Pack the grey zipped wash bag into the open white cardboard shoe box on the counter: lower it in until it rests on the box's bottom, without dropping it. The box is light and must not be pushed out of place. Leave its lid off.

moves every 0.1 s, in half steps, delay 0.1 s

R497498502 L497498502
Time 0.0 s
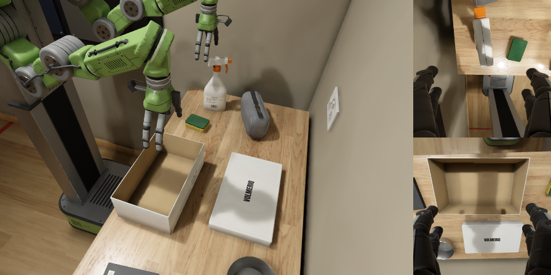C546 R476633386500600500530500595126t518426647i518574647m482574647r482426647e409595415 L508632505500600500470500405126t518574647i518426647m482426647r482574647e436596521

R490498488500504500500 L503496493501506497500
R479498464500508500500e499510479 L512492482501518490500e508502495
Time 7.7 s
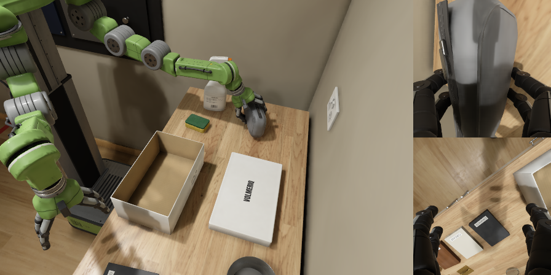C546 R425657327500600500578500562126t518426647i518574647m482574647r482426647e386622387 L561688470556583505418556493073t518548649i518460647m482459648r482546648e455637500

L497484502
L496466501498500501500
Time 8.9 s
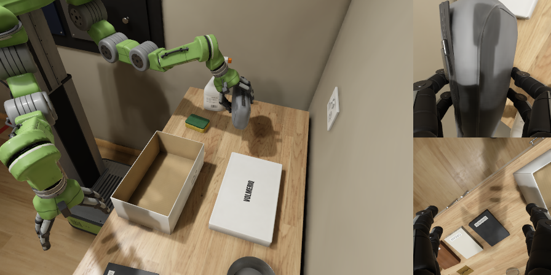C546 R426657326500600500578500562126t518426647i518574647m482574647r482426647e386622387 L538656448556583496417556505070t518548649i518462648m482461648r482545648e445634492

L417464428500510500500i500512499e468494461
L416472426501510502500e465492461
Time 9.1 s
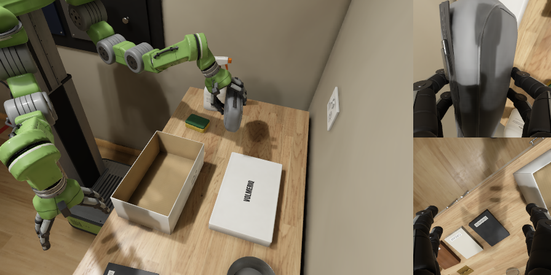C546 R425657327500600500578500562126t518426647i518574647m482574647r482426647e386622387 L530652440556583494418556508070t518548649i518462648m482461648r482545648e442634488

L416474426500510500500
L416478426500510500500
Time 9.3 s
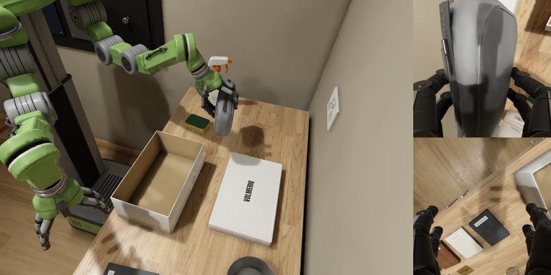C546 R426657327500600500578500562126t518426647i518574647m482574647r482426647e386622388 L522649431555583492418556511070t518548649i518462648m482461648r482545648e438634484

L419482426500510500500
L419484426500510500500
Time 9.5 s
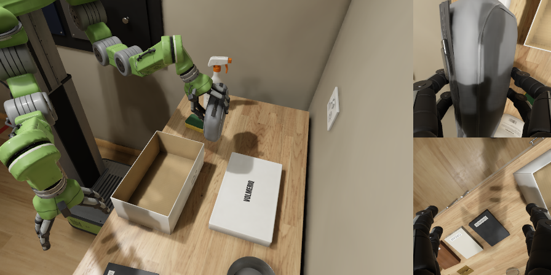C546 R426657326500600500578500562126t518426647i518574647m482574647r482426647e386622388 L513647423555583490418556514070t518548649i518462648m482461648r482545648e433633480

L417488428498510501500
L416490426498510501500
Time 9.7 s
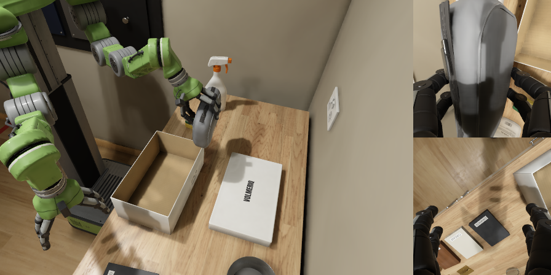C546 R426657327500600500578500562126t518426647i518574647m482574647r482426647e386622388 L505646414555583488419556517070t518548649i518462648m482461648r482545648e429632476

L416494426500508500500
L416498426500508500500
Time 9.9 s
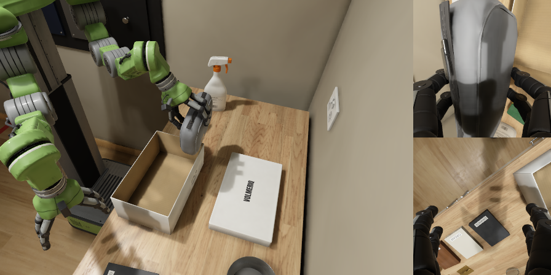C546 R426657327500600500578500562126t518426647i518574647m482574647r482426647e386622388 L496646406554583486419556520070t518548649i518462648m482461648r482545648e425631472

L414502427500510500500
L417506428498510501500
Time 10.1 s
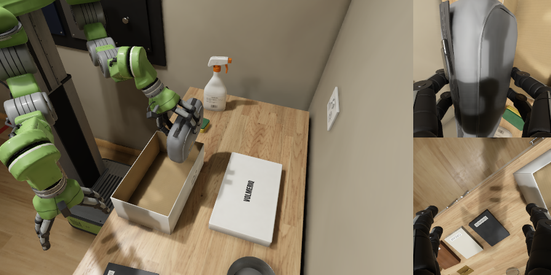C546 R426657326500600500578500562126t518426647i518574647m482574647r482426647e386622388 L488646397554583485420556522070t518548649i518462648m482461648r482545648e421629468

L428512437500508500500
L440514448500508500500
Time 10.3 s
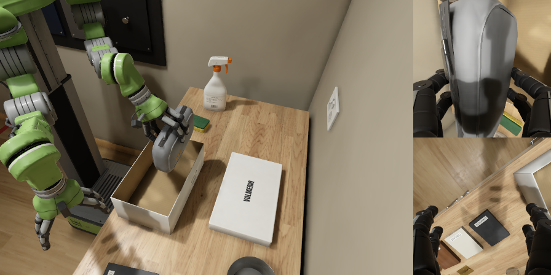C546 R425657326500600500578500562126t518426647i518574647m482574647r482426647e386622388 L480647389553583483421556525070t518548649i518462648m482461648r482545648e417627465

L457518466
L471518481498504501500
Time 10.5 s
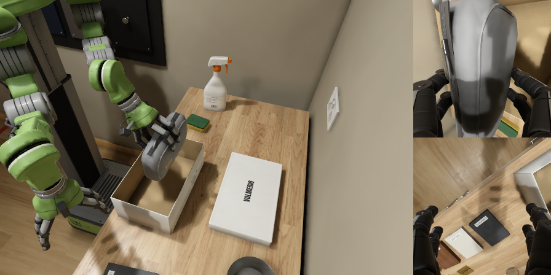C546 R425657326500600500578500562126t518426647i518574647m482574647r482426647e386622388 L474650383553583482421556527070t518548649i518462648m482461648r482545648e413626462

L486510493
L494500502
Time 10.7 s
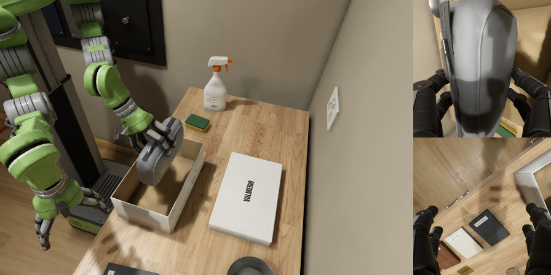C546 R426658326500600500578500562126t518426647i518574647m482574647r482426647e386622388 L472652381552583481421555528070t518548649i518462648m482461648r482545648e412626461

hold
hold
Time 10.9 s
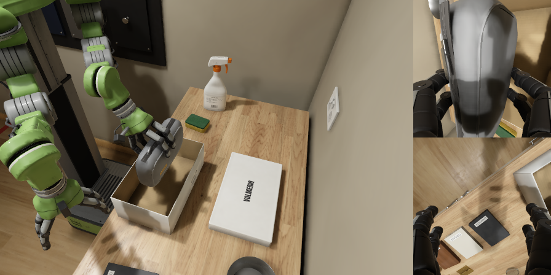C546 R426657327500600500578500562126t518426647i518574647m482574647r482426647e386622388 L471652381552583481421555528070t518548649i518462648m482461648r482545648e412627461

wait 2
Lm500513499
L499494506
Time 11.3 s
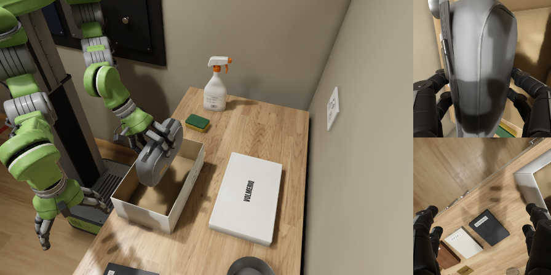C546 R426657326500600500578500562126t518426647i518574647m482574647r482426647e386622388 L471652381552583481421555528070t518548649i518462648m482461648r482545648e412627461

hold
hold
Li500513499m500514498
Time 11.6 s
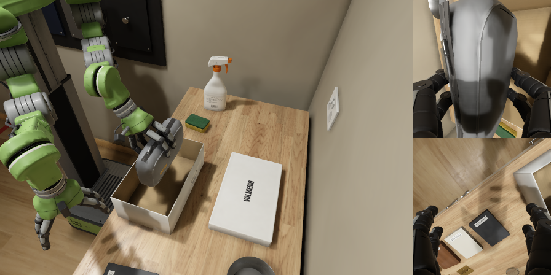C546 R426657327500600500578500562126t518426647i518574647m482574647r482426647e386622388 L472652381552583481421555528070t518548649i518462648m482461648r482545648e412627461

hold
L497508502
L497528502500498500500
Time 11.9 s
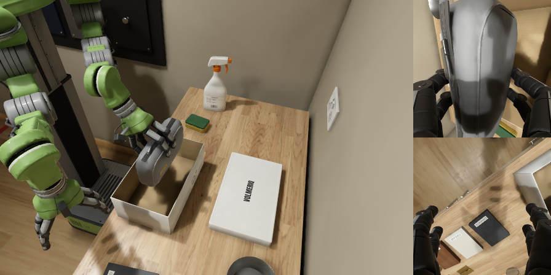C546 R426657327500600500578500562126t518426647i518574647m482574647r482426647e386622388 L472652381552583481421555527070t518548649i518462648m482461648r482545648e412627461

L497554502502496499500
L498574501
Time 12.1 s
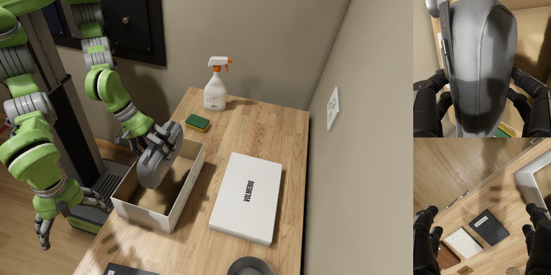C546 R426657327500600500578500562126t518426647i518574647m482574647r482426647e386622388 L472656381552583482421555527070t518548649i518462648m482461648r482545648e412628461

L498588501499498498500
L498590504
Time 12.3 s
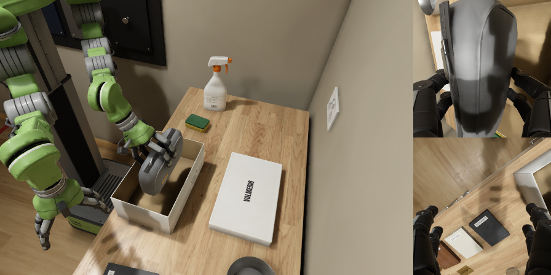C546 R426657327500600500578500562126t518426647i518574647m482574647r482426647e386622388 L472665381553583483421555526070t518548649i518462648m482461648r482545648e411632461

L496582505
L496568505
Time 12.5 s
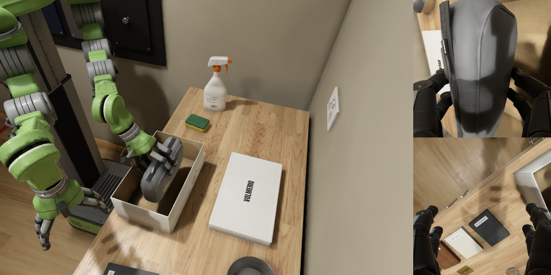C546 R426657326500600500578500562126t518426647i518574647m482574647r482426647e386622388 L472675381553583483421556526070t518548649i518462648m482461648r482545648e411637462

L498548504
L498534504
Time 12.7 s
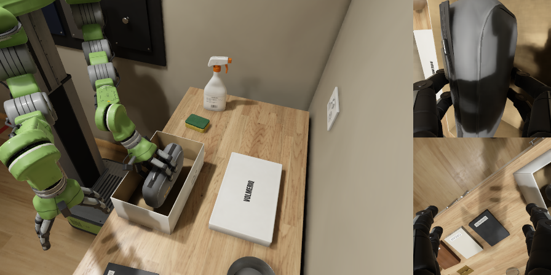C546 R426657327500600500578500562126t518426647i518574647m482574647r482426647e386622388 L472683381553583483421556526070t518548649i518462648m482461648r482545648e410641463

L498522504
L498514504
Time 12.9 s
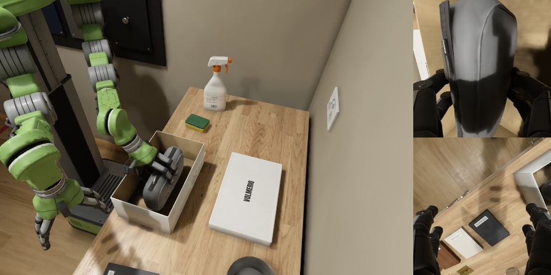C546 R426657327500600500578500562126t518426647i518574647m482574647r482426647e386622388 L472686381553583482421556526070t518548649i518462648m482461648r482545648e410643464

L498506504
hold
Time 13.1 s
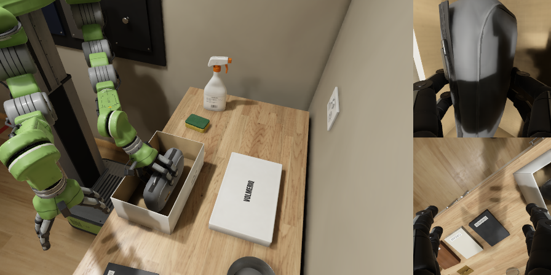C546 R426657327500600500578500562126t518426647i518574647m482574647r482426647e386622388 L472687381553583482421556526070t518548649i518462648m482461648r482545648e410643464

Lr500477497
hold
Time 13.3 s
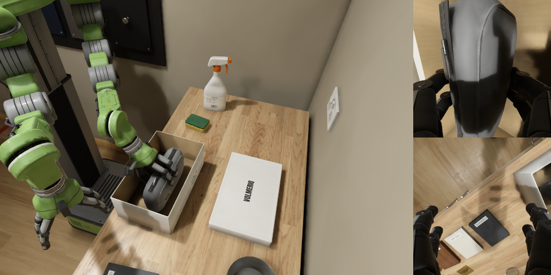C546 R425657327500600500578500562126t518426647i518574647m482574647r482426647e386622388 L472687381553583482421556526070t518547649i518461648m482461648r482545648e410644464

hold
Lt500497501i500507500m500507500r500489500
Lt500501500i500500501m500500501r500501500
Li500499500m500499500r500501500
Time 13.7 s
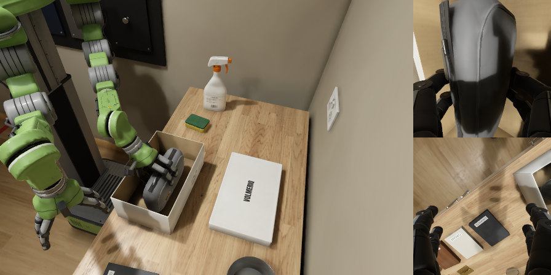C546 R425657327500600500578500562126t518426647i518574647m482574647r482426647e386622388 L472687381553583482421556526070t518548649i518461648m482460648r482545648e410644464

Lt500502500i500499500m500499500r500501500
L499498503t500502500i500498499m500498499r500501500
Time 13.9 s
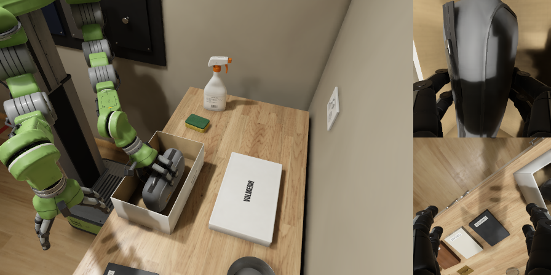C546 R425657327500600500578500562126t518426647i518574647m482574647r482426647e386622388 L472688381553583482421556526073t518549649i518460649m482459648r482547648e410644464

Lt500502500i500498500m500498500r500502500
Lt500508499i500487499m500487499r500508500
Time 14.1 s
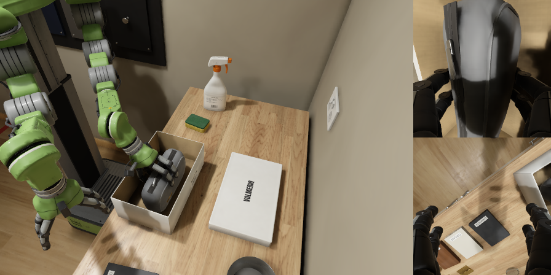C546 R426657326500600500578500562126t518426647i518574647m482574647r482426647e386622388 L472688381553583482421556526077t518551649i518458648m482458648r482549648e410644464

Lt500516498i500480499m500481499r500516499
Lt500520496i500478498m500479498r500522497
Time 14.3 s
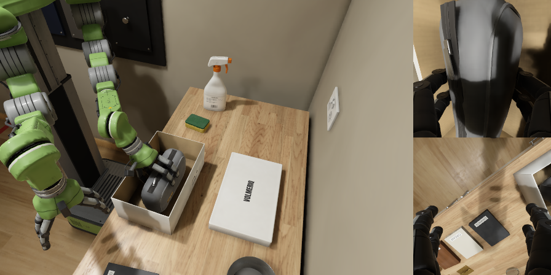C546 R425657327500600500578500562126t518426647i518574647m482574647r482426647e386622388 L472688381553583482421556526088t518556648i518452648m482451648r482554648e410644464

Lt500515498i500480498m500481499r500519498
Li500487499m500487499r500510499
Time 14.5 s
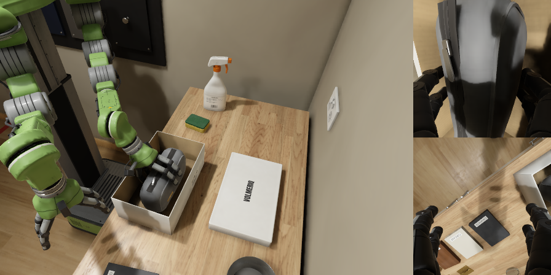C546 R425657327500600500578500562126t518426647i518574647m482574647r482426647e386622388 L472688381553583482421556526117t518570646i518437647m482438647r482568647e410644464

Lt500502501r500502501
Lr500498501
